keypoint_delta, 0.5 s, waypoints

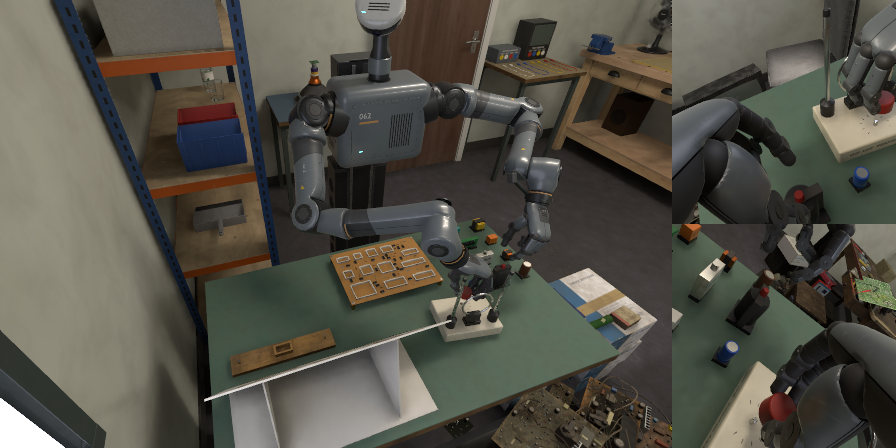R 323 704 597, 2 100 -6, 99 -1 15, 24, tips 17 26 123, 25 66 125, 6 67 125, -14 60 121. L 470 672 706, -42 91 -1, -20 -8 98, 22, tips 17 -20 124, 26 -72 125, 6 -44 75, -13 -40 67. Base. Camera 797, -1 63 77, 100 1 0

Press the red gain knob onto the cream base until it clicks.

R500515501516501503486501498t502518495i499490497m500492497r500500500 L500500500498499505500500496t500501500i500500500m500500500r500500500 B500500500
